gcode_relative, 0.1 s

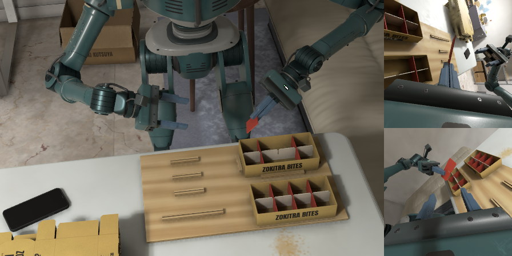R 437 -75 214, -2 94 -35, 89 -15 -44, 60. L 429 119 172, 46 -75 -46, -41 -65 64, 0. Base. Camera 1681 -139 1301, -74 5 -67, 11 99 -4

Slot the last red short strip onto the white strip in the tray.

T1 G91 G1 X-0.7 Y-4.8 Z-1.1 A-3.7 B-1.3 C1.6 S60.1
T2 G91 G1 X-0.3 Y4.0 Z-3.6 A3.3 B1.4 C1.5 S0.3
